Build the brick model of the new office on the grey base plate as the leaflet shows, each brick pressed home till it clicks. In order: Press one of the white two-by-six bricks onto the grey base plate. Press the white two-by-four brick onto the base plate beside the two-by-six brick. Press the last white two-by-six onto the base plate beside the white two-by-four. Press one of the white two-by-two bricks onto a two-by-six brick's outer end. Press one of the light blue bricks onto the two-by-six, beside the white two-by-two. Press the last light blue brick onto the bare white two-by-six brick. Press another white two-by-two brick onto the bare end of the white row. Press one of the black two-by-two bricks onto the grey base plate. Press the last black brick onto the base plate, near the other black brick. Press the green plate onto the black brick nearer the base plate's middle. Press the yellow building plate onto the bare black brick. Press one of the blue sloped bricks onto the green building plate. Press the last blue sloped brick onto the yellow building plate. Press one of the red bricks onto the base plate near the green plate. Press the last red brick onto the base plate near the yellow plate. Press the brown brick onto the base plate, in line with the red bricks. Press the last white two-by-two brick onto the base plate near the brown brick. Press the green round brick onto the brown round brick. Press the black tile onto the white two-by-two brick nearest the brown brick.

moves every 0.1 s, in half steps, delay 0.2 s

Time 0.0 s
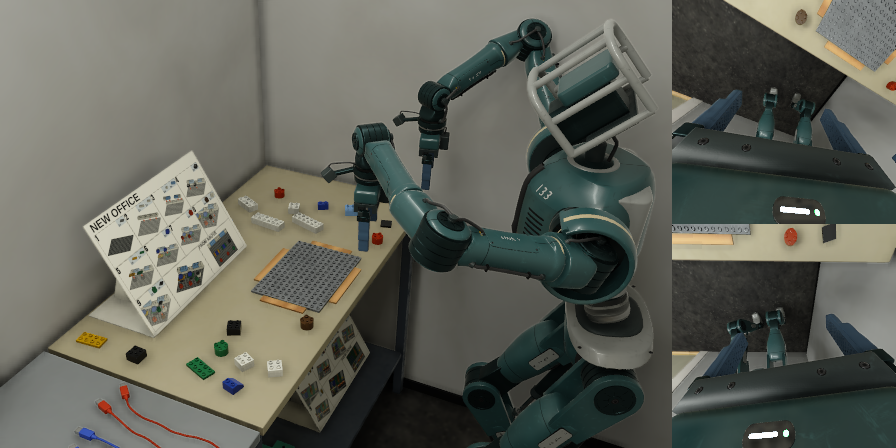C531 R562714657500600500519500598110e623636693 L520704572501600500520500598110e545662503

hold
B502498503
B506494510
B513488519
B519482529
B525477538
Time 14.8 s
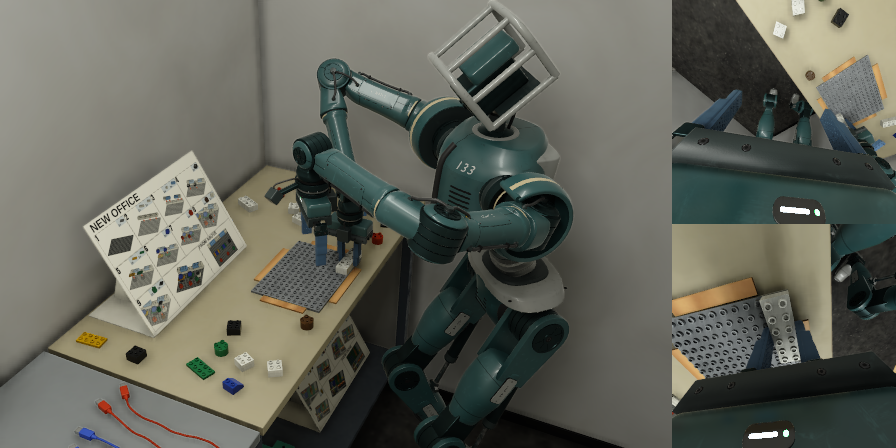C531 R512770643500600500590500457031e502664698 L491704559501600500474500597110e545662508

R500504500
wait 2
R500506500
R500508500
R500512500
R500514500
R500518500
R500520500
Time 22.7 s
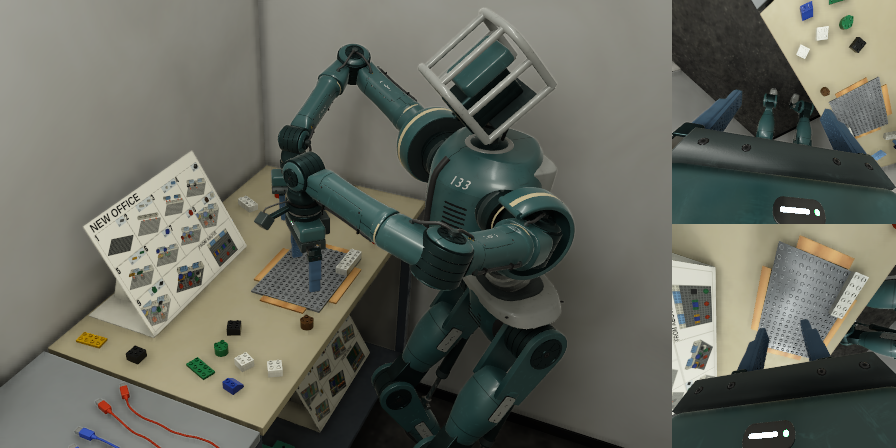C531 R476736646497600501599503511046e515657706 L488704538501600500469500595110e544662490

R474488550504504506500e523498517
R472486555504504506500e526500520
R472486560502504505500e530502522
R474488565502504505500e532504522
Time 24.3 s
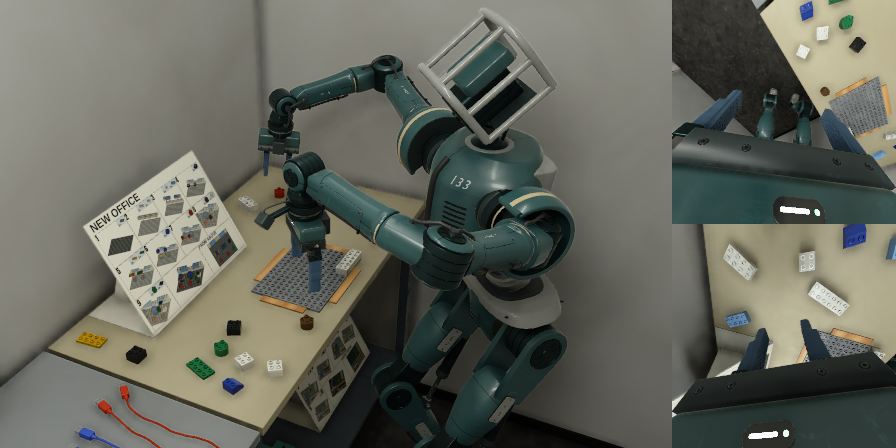C531 R461736699489599500599511506046e538672723 L488704538501600500469500595110e544662490

R495532526497486497500e496538505
R496532520498486495500e490538502
R492530514498484495500e486532498
R489528510500482496500e484526497
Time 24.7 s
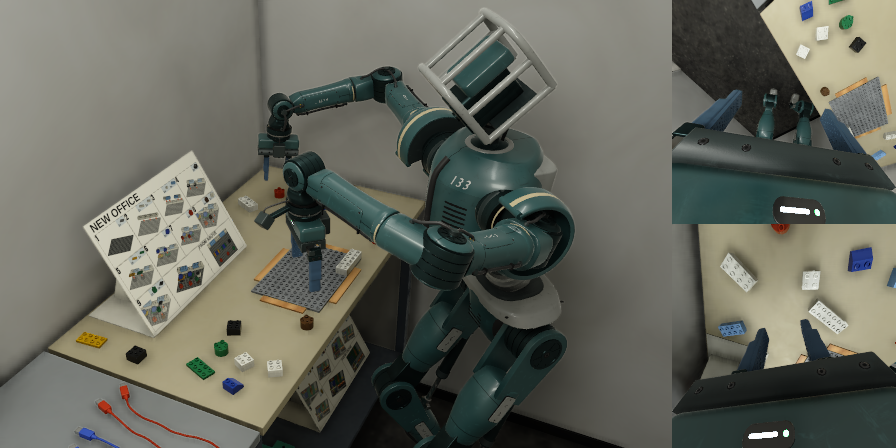C531 R461743706492600496598508516046e537680725 L488704538501600500469500595110e544662490

R490526509500482496500e482522497
R488522503502484496500e483518495
R486518503502484496500
R486514503502482496500
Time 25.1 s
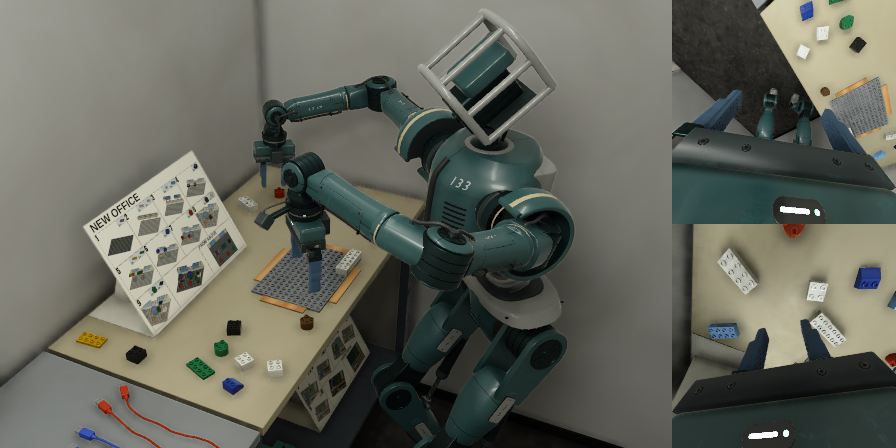C531 R458749707496600495595505529046e533685723 L488704538501600500469500595110e544662490

R486510503503482499500
R487506501503484499500e483510493
R486504503503486497500e482498492 Le502498501
R486502503505488498500
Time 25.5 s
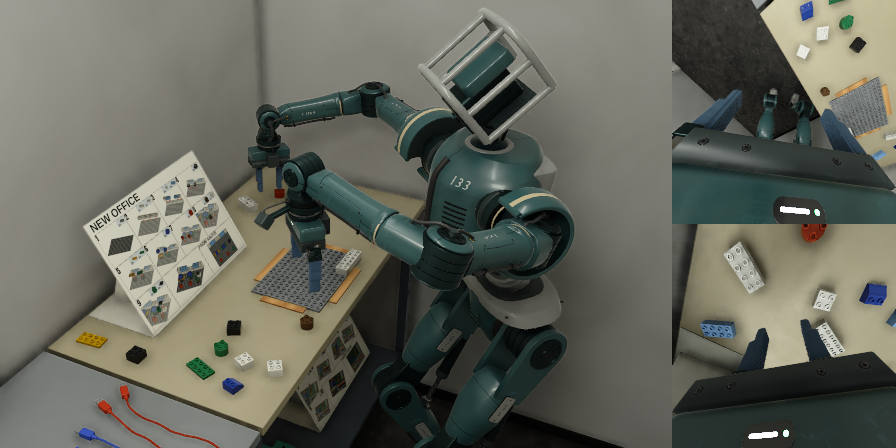C531 R455751708498600496591503542046e529689722 L488704538501600500469500595110e544662490

R485498504504488500500
R488498502503488499500
R492500503503492499500
R493498501503494499500
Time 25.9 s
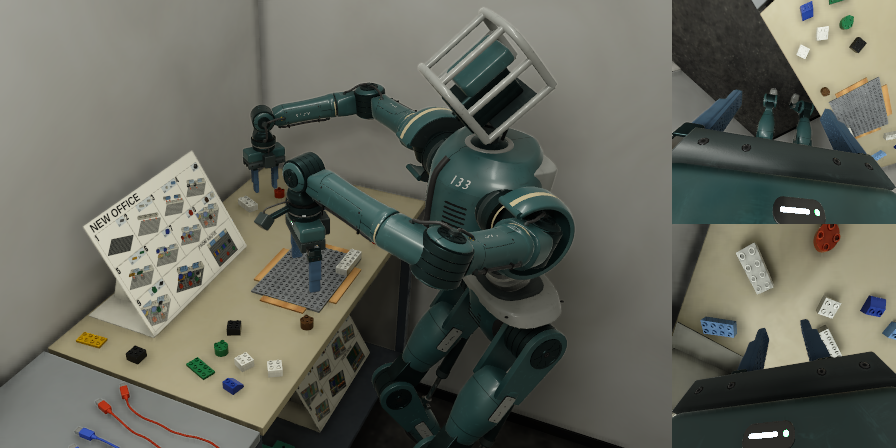C531 R452751708500600499587501550046e526689720 L488704538501600500469500595110e544662490

R496498500e494494498 Le499500502
R497500501502498501500
hold
hold
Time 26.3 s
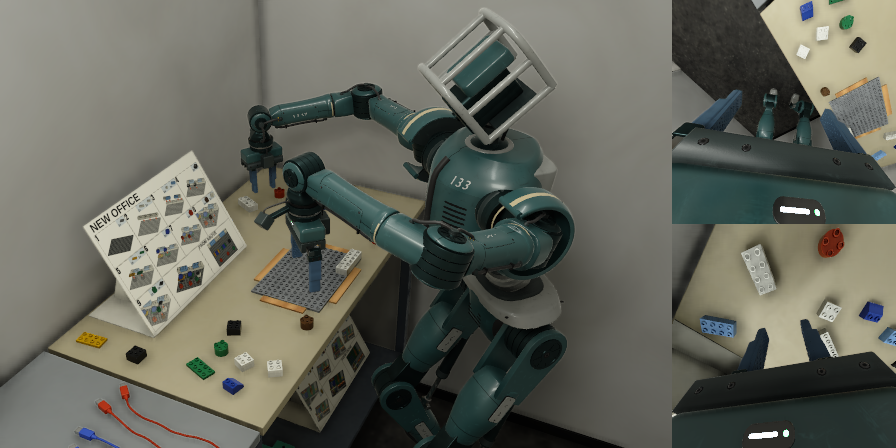C531 R451751709500600500585500552046e525688719 L488704538501600500469500595110e544662490

hold
R475504522500496500500
R452514545500490500500
R444536550498488499500
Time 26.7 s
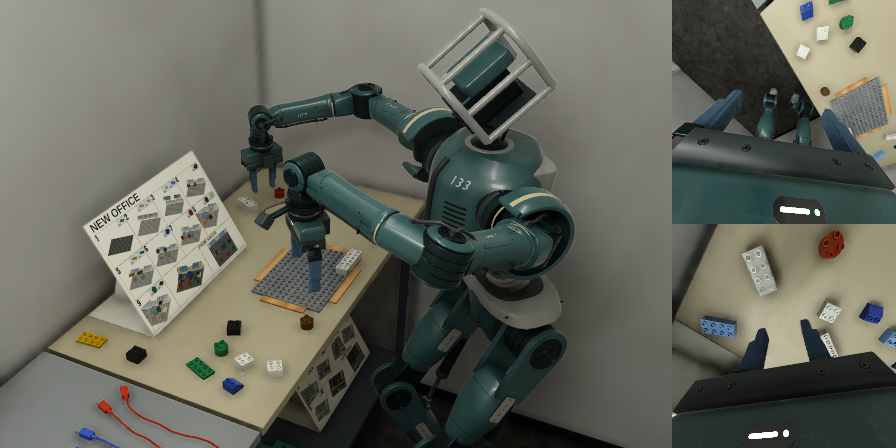C531 R449751711500600500584500554046e523689719 L488704538501600500469500595110e544662490

R446552549500488500500
R466554533502490501500
R485546515500494500500
R495526507
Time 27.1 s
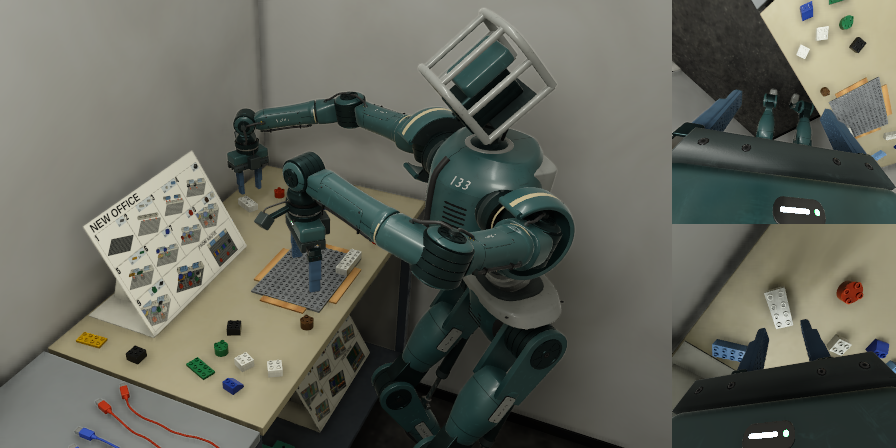C531 R438761720500600499580500560046e512693711 L488704538501600500469500595110e544662490

hold
R500500500502500501500
hold
hold
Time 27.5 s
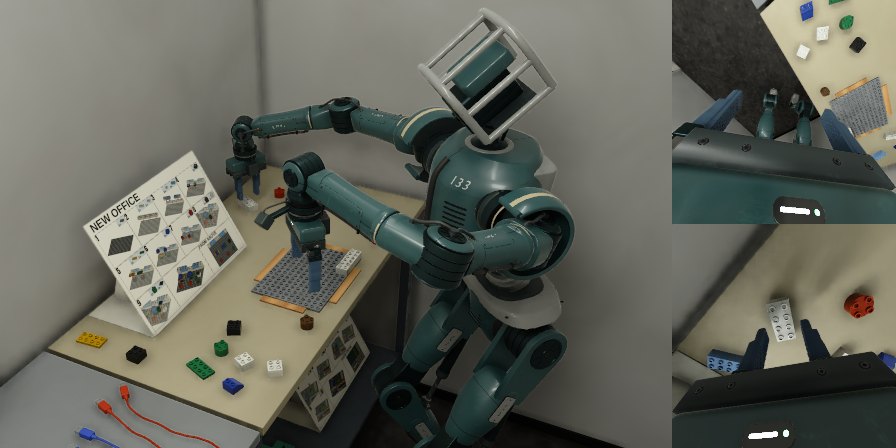C531 R438764721500600500579500561046e510694709 L488704538501600500469500595110e544662490

R497518501
R495532502500502500500
R497536503
R499528502
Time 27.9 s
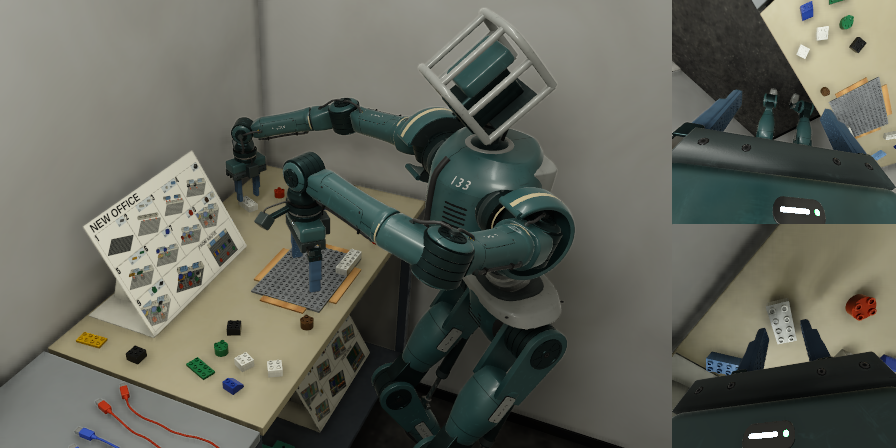C531 R437768721500600500579500561046e509696708 L488704538501600500469500595110e545662490

R500516500
R500504500
hold
R502500501500500500460
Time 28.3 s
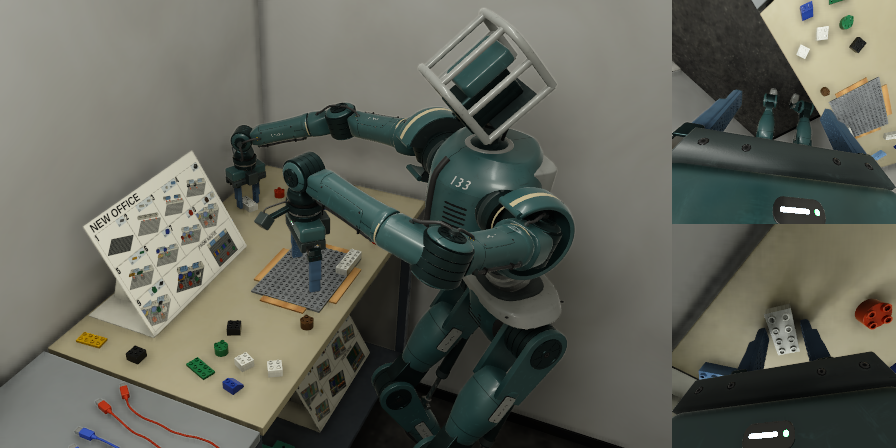C531 R437772721500600500580500560046e508698707 L488704538501600500469500595110e544662490

R499500502500500500460
R500500500500500500460
R500498500500500500464
hold
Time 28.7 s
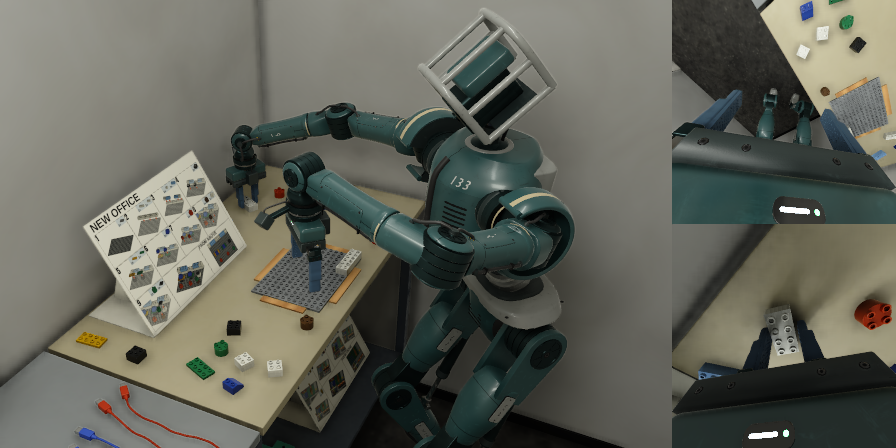C531 R437772721500600500580500560031e508698707 L488704538501600500469500595110e544662490

R500500500
hold
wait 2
R506480492500502500500
R513460480500504500500
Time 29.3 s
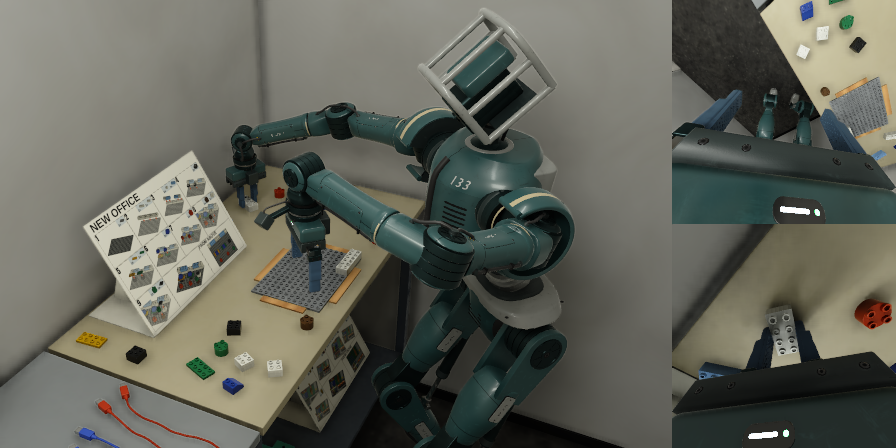C531 R437772721500600500580500560031e508698707 L488704538501600500469500595110e544662490

R529454454500514500500
R546460428500522500500
R555470417499526502500
R562478411498530499500
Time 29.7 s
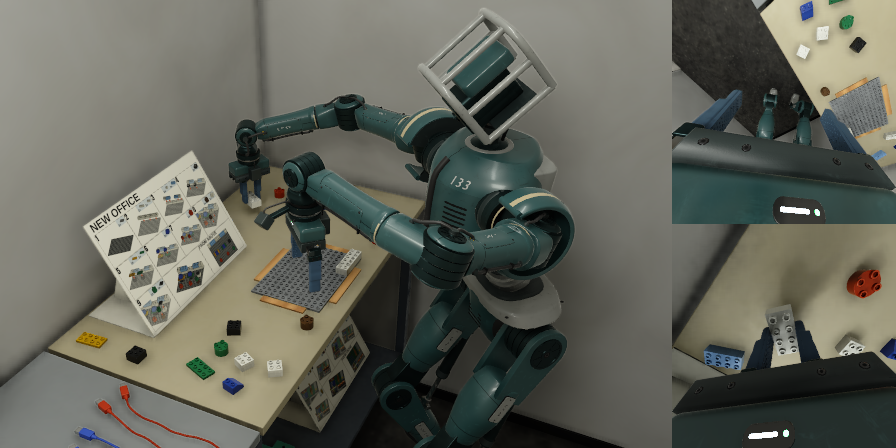C531 R443763712500600501585500552031e517692714 L488704538501600500469500595110e544662490

R563482410498530499500
R562486407498530499500
R561492409498530499500
R561494409498530499500
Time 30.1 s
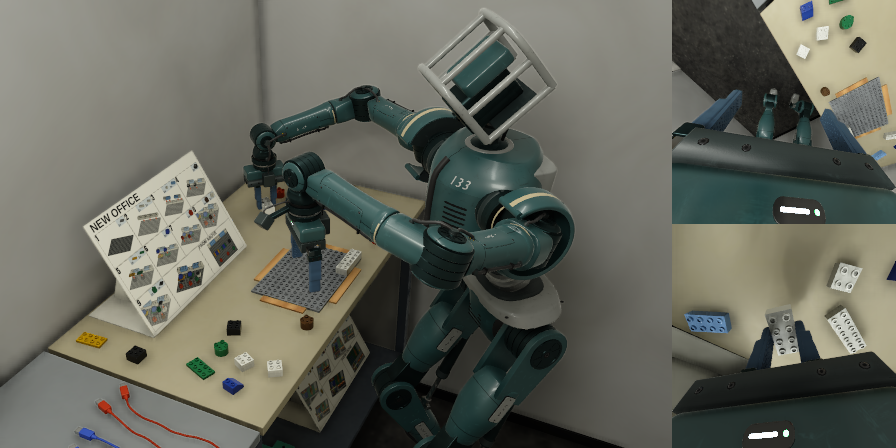C531 R457759692499600500595500532031e525689720 L488704538501600500469500595110e544662490

R562496407498530499500
R561496409498530499500
R562498407498530499500
R561500409498530499500e476502490
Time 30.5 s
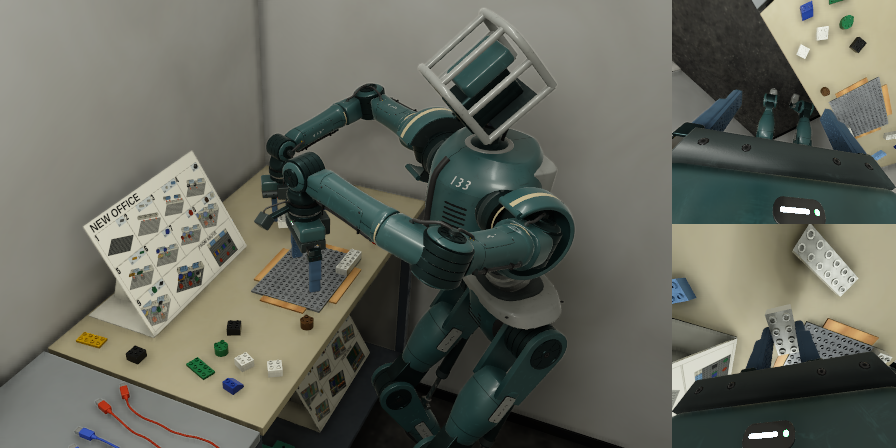C531 R471757672500600500599500510031e527689720 L488704538501600500469500595110e544662490

R562502407498530499500e470502485
R561502409500530500500
R564506408500532500500
R560508411498532499500
